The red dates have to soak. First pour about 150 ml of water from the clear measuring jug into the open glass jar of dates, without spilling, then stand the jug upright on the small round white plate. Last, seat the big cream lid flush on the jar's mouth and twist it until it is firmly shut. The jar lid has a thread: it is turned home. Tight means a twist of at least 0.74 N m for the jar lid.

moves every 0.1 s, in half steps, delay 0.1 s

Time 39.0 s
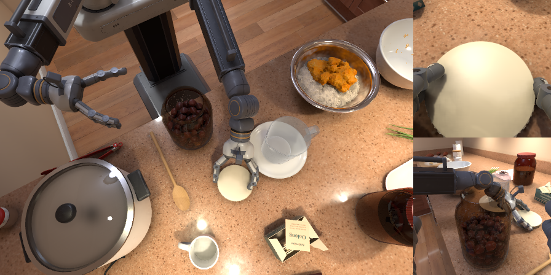C571 R439624322599517502502500400126t500425646i512574647m488574647e383613346 L516683278493567426401505514099t500561646i512452647m488437646e513638347

Lt500493500i500498499m500512501
Lt500495500i500496499m500511501
Li500496500m500510501
Lt500496500i500496500m500509501
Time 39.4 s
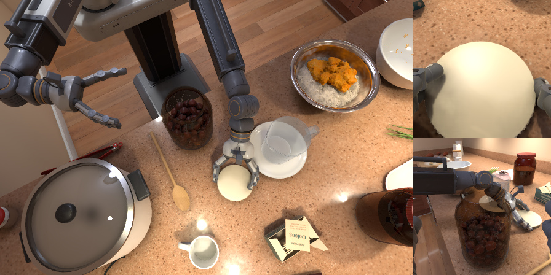C571 R439624322599517502502500400126t500425646i512574647m488574647e383613346 L516683278493567426401505514101t500562645i512451647m488437646e513638347

Lt500497501i500497500m500508501
Lt500498501m500507501
hold
Lt500495501i500501500m500508501
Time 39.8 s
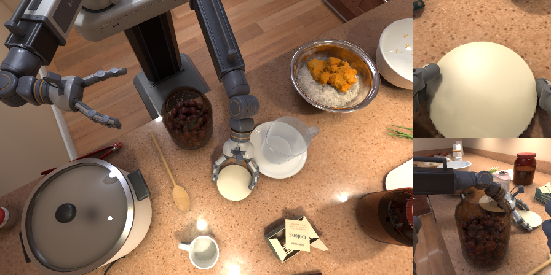C571 R439624322599517502502500400126t500425646i512574647m488574647e383613346 L516683278493567426401505514104t500564645i512448647m488437646e513638347

Lt500491501i500503500m500510502
Lt500489501i500504500m500511502
Li500504500
Lt500492501i500502500
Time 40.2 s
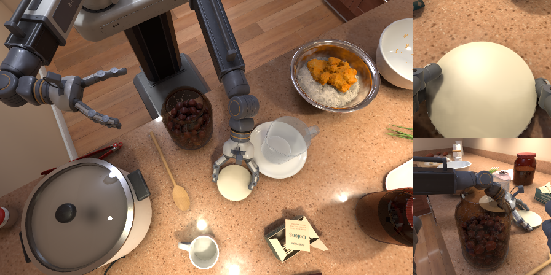C571 R439624322599517502502500400126t500425646i512574647m488574647e383613346 L516683278493567426401505514101t500562645i512450647m488437646e513638347

Lt500494501i500500501m500511502
Lt500495501i500498500m500509501
Lt500496501i500497500
Lt500497501m500508502
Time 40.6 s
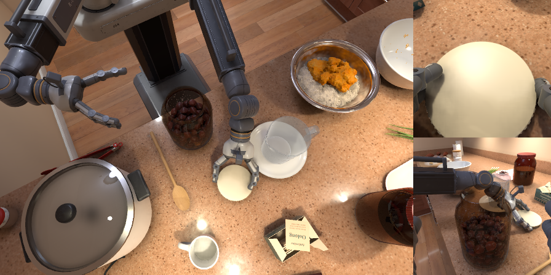C571 R439624322599517502502500400126t500425646i512574647m488574647e383613346 L516683278493567426401505514101t500562645i512450647m488437646e513638347

Li500497500
L500492503
L500476503t500494501i500501500m500509501
L499454504t500490501i500505500m500511501
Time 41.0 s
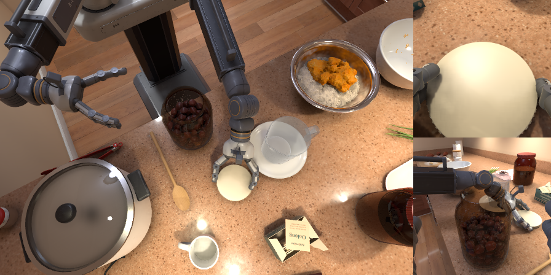C571 R439624322599517502502500400126t500425646i512574647m488574647e383613346 L516683278493567426401505514104t500564645i512447647m488438646e513638347

L496428507t500485501i500508500m500514501
L492410511t500487502m500514502
L485402519500502500500t500489501i500503500m500514502
L479402527t500493501i500499500m500513502
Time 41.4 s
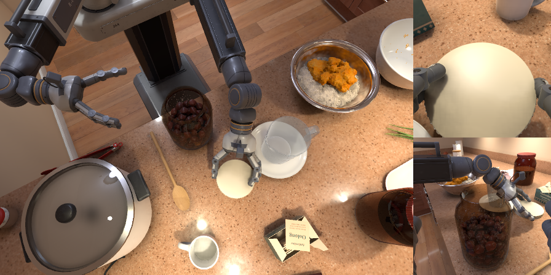C571 R439624322599517502502500400126t500425646i512574647m488574647e383613346 L514668280493567426401505514098t500561646i512454647m488437646e512627349

L476402533499502501500t500495501i500497500m500511502
L475402534499504501500t500496501i500496500m500510502
L473400533t500497500i500496500m500509501
L473402533500502500500i500497500
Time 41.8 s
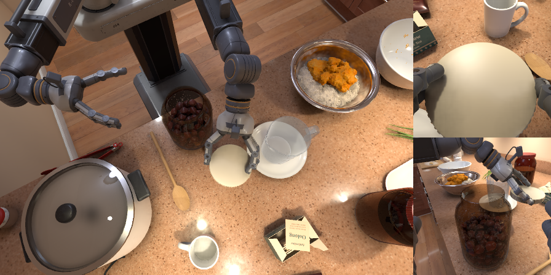C571 R439624322599517502502500400126t500425646i512574647m488574647e383613346 L509648286491567426401505516101t500562645i512452647m488437646e508610355

L472406537500502500500t500497500i500497500m500508501
L466412546m500507501
L458424557500502500500m500506501
L448438567
